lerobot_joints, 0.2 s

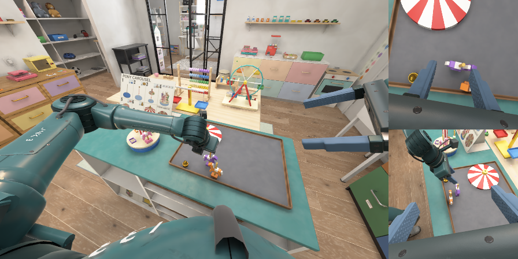R joints 67 81 -37 131 -61 62 -26, 364 -178 398, 35 73 -58, 94 -29 20, 110. L joints 84 29 -97 114 -128 75 77, 470 39 151, 49 -12 -86, -26 -97 -1, 50. Torso joints 383. Base. Camera 112 16 559, 74 14 -66, 19 -98 0
{"right_j1.pos": 66.8, "right_j2.pos": 81.0, "right_j3.pos": -36.8, "right_j4.pos": 131.2, "right_j5.pos": -61.0, "right_j6.pos": 61.5, "right_j7.pos": -26.2, "right_grip.pos": 100, "left_j1.pos": 84.3, "left_j2.pos": 28.7, "left_j3.pos": -96.7, "left_j4.pos": 114.3, "left_j5.pos": -128.3, "left_j6.pos": 75.5, "left_j7.pos": 76.8, "left_grip.pos": 46, "t1.pos": 382.7, "forward.pos": 0.0, "left.pos": 0.0, "turn_left.pos": 0.0}

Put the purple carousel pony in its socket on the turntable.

{"right_j1.pos": 67.1, "right_j2.pos": 80.6, "right_j3.pos": -36.7, "right_j4.pos": 131.1, "right_j5.pos": -61.0, "right_j6.pos": 61.9, "right_j7.pos": -25.9, "right_grip.pos": 100, "left_j1.pos": 83.6, "left_j2.pos": 25.9, "left_j3.pos": -97.8, "left_j4.pos": 112.3, "left_j5.pos": -129.3, "left_j6.pos": 74.0, "left_j7.pos": 76.4, "left_grip.pos": 46, "t1.pos": 381.2, "forward.pos": 0.0, "left.pos": 0.0, "turn_left.pos": 0.0}
